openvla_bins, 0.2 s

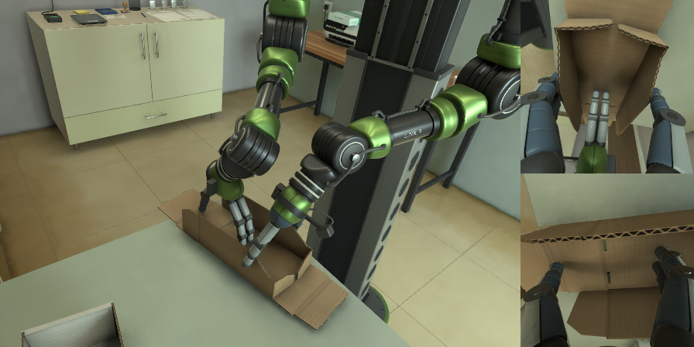R -84 111 838, -9 82 56, 73 43 -52, 126, tips 0 -74 145, 12 73 146, -12 73 146. L 22 133 732, -31 67 68, -62 40 -67, 123, tips 0 70 148, 12 -69 148, -12 -71 148. Base. Camera 592, 9 -83 -56

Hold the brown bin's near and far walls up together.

126 114 122 113 135 112 255 128 132 129 128 124 129 128 124 129 128 128 128 128 128 128 216 128 127 127 128 129 128 128 130 128 128 128 128
